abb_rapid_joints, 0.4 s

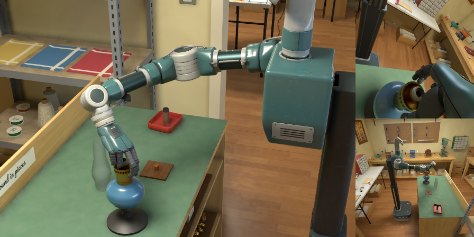R joints 79 6 -89 58 118 -89 -99, 512 96 213, 0 0 -100, -86 52 0, 73, tips 15 3 124, 23 91 125, 6 91 125, -10 40 66, -21 39 60. Torso joints 872. Base. Camera -16 1262 1084, 26 -83 -49, -96 -29 -1
MoveAbsJ [79.0,6.3,-89.3,57.8,117.8,-89.2,-99.4], vmax, fine, tool0;
g_MoveTo 72.6;
Set_thumb [14.8,2.9,124.4];
Set_index [23.3,90.5,125.4];
Set_middle [6.4,90.6,125.1];
Set_ring [-10.1,40.2,66.2];
Set_little [-21.0,38.8,59.7];
Set_torso [871.6];
Set_base [0.0,0.0,0.0];

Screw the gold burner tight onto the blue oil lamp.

MoveAbsJ [81.6,-5.3,-94.4,43.4,114.6,-105.9,-129.0], vmax, fine, tool0;
Set_thumb [14.8,3.0,124.4];
Set_index [23.3,90.7,125.3];
Set_middle [6.7,90.6,125.6];
Set_ring [-10.3,40.0,65.8];
Set_little [-20.7,38.6,59.7];
Set_base [-0.1,-0.2,0.0];
